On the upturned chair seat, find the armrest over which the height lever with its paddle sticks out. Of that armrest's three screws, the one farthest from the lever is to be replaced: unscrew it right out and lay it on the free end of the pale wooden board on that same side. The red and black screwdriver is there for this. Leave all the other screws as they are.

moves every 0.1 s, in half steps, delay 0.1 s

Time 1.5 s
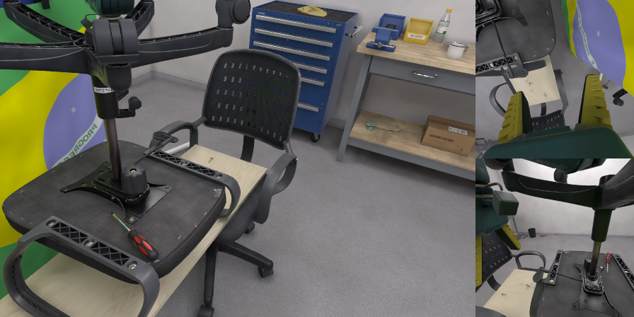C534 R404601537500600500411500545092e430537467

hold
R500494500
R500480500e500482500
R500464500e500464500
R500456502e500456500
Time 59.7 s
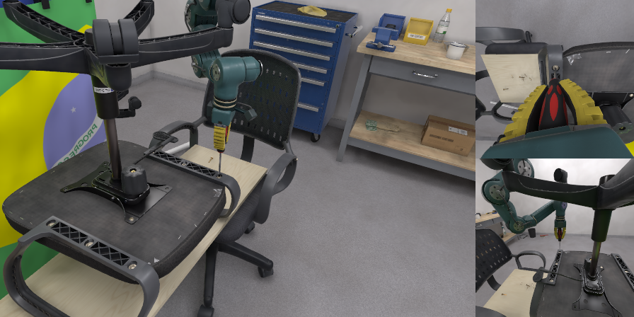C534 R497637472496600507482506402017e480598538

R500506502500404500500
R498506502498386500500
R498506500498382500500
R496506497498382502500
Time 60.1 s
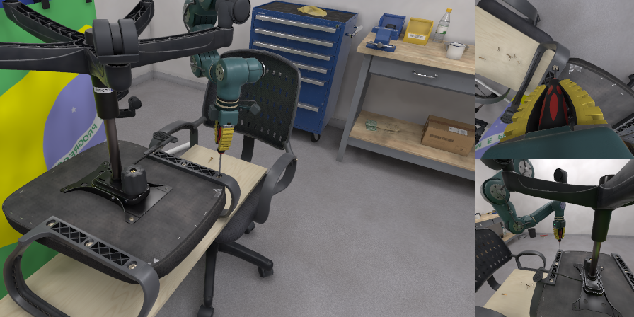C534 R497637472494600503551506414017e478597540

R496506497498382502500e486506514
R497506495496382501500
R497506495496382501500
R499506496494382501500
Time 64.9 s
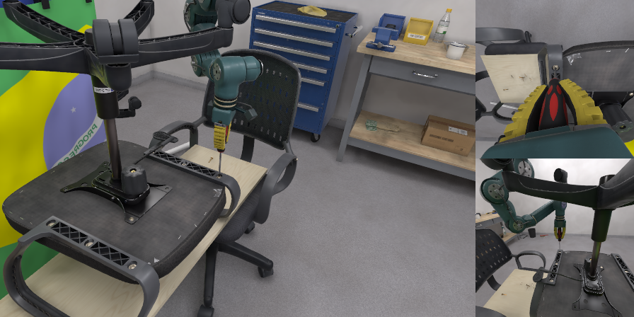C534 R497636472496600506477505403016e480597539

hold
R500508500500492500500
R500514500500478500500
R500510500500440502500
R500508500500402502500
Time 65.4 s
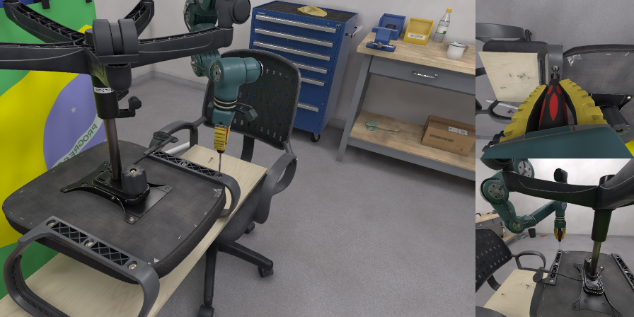C534 R497637472496600506485505401016e480597539

R498508500500386500500
R496508499500384500500
R496508499498384502500e485502516
R496508499496382501500
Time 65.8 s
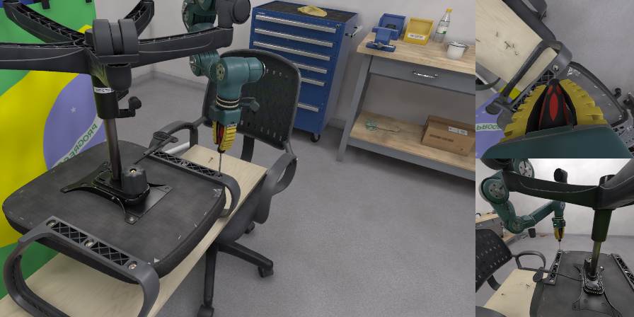C534 R497637472493600502560506421016e478596540

R496508497496382501500
R497508495496382501500
R497508493496382501500
R497508493494382501500
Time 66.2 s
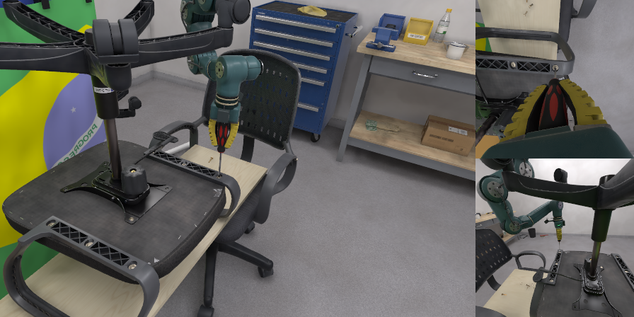C534 R497637473495600497600505497016e476596543

R499508494494382499500
R499508492492382499500
R501508492492382499500
R501508492492382497500
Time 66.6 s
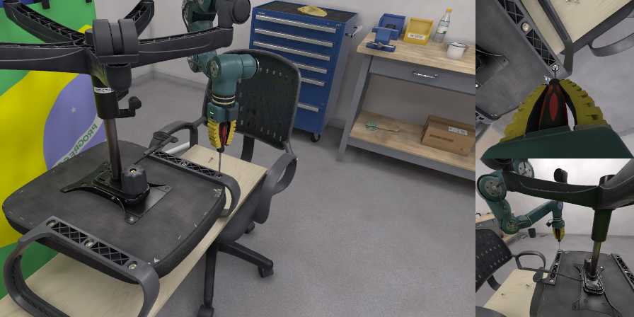C534 R497637473501600496556503583016e476595545

R503508492494382497500
R505508493492382497500
R505508495493382495500
R505508495495382493500
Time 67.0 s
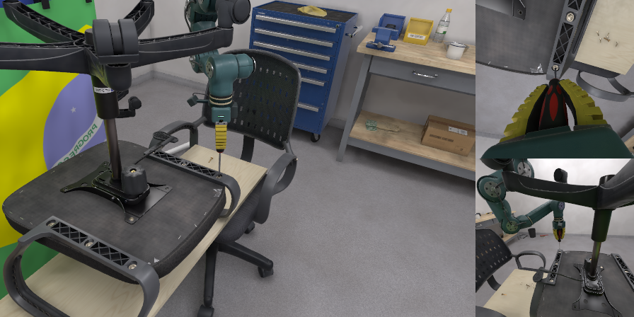C534 R496637473505600499471502596016e479596544

R505508495497382495500
R507508497497382495500
R505508497497382493500
R504506499499392494500
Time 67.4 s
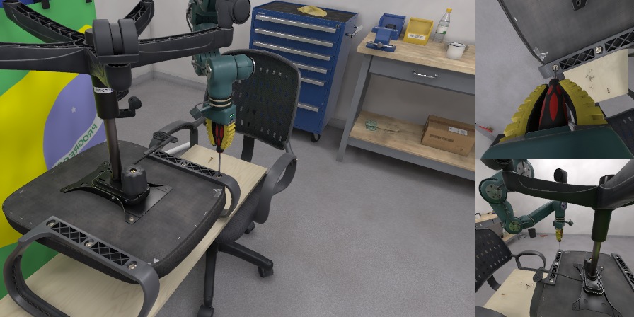C534 R496637472504600504407503538016e481598541

R506500499499440496500
R504494501497500495500
R504492501497556495500
R504494499499598496500
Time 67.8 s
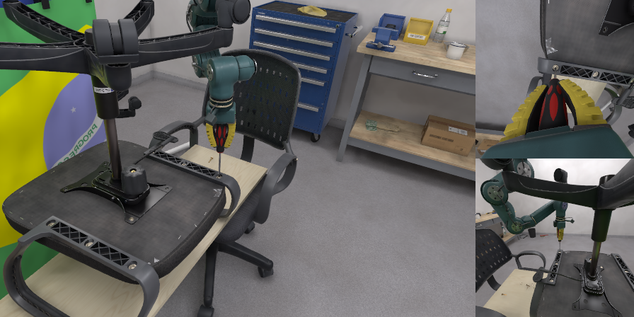C534 R497636472504600505400503506016e481598540

R500498498500614498500
R498500500500616500500
R500500500500616500500
R500500500500614500500
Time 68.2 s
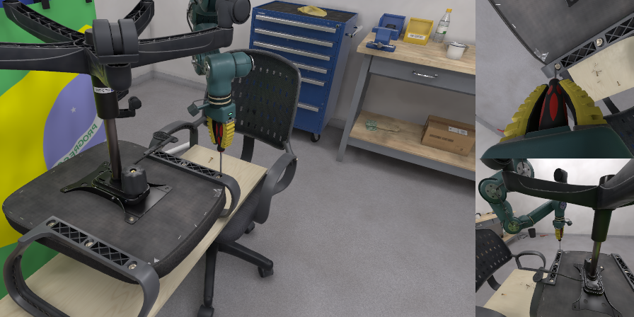C534 R497636472508600499435505576016e480597544

R500500500500616500500
R500500500500616500500
R500500500500616500500
R500500500500616500500
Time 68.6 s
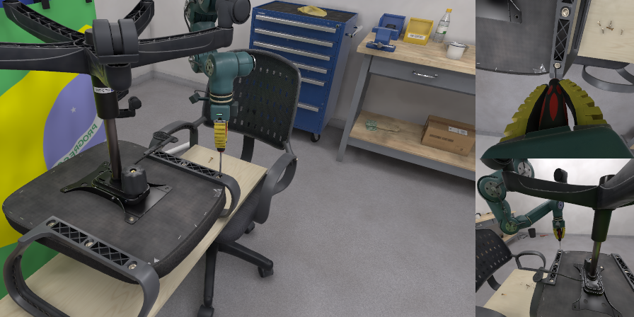C534 R497636472503600493529506596016e476596546

R500500500500616500500
R500500500500616498500
R500500500500616498500
R500500500500616500500
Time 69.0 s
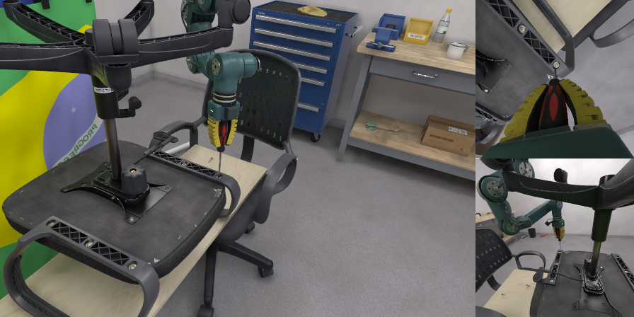C534 R497636472497600493592505538016e475597544

R500500500500616500500
R500500500500616500500
R500498500500616500500
R500498500500616500500
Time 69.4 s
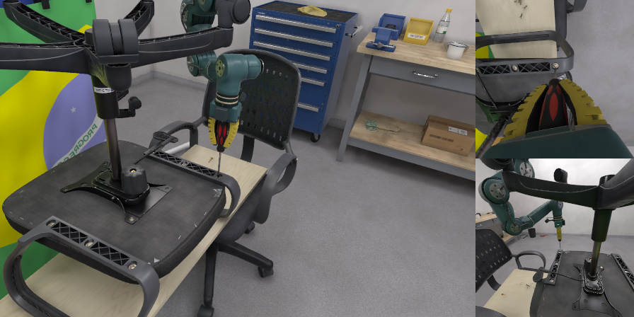C534 R497636472493600498588505453016e477598541

R500500500500616500500e512498488
R500500500500616500500
R500500500500616500500
R500500500500608500500
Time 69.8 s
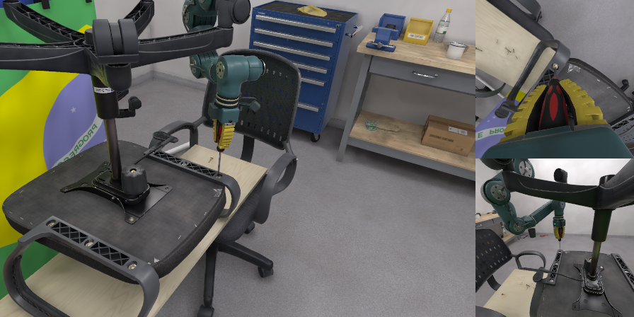C534 R497636472494600504519505402016e480598538

R500500500500568500500
R500500500
hold
R500498500500500500500
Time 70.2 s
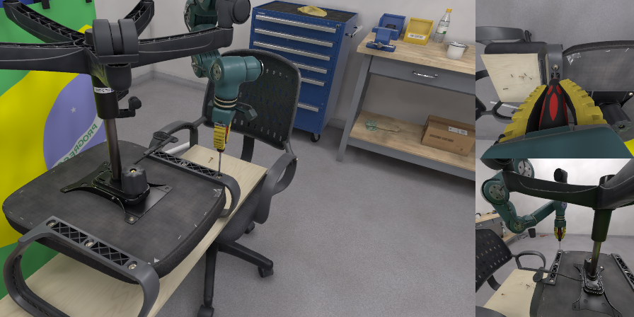C534 R497636472496600507478505403016e480597538

hold
hold
R500508502500492500500
R500514500500478500500
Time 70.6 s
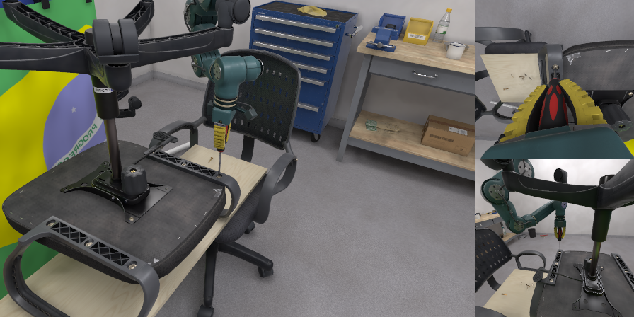C534 R497636472496600507478505403016e480597538

R500510500500440500500
R500508500500402500500
R498508502498386500500
R498508500498384500500
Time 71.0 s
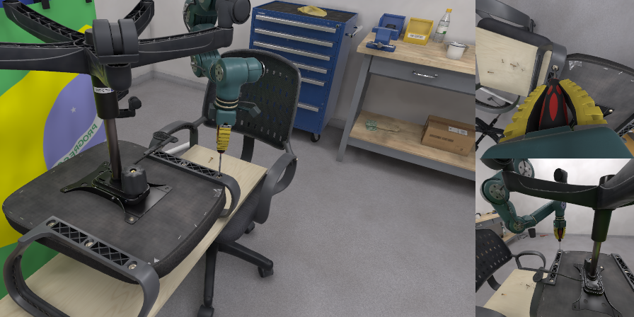C534 R497637472494600504531506405016e478597539

R496508499498382502500
R496508497498382502500
R496508497498382502500
R497508495496382501500
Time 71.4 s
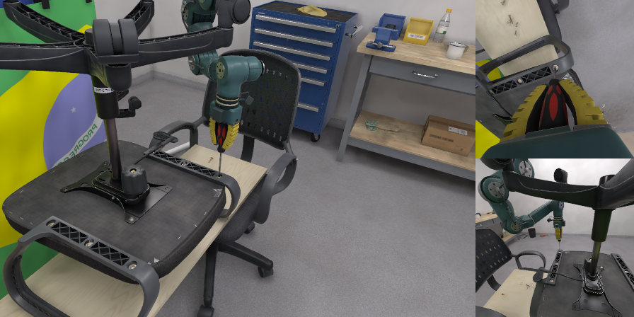C534 R497637473494600499593505465016e476596542

R497508495496382501500
R499508494494382501500
R499508494494382501500
R499508494494382499500
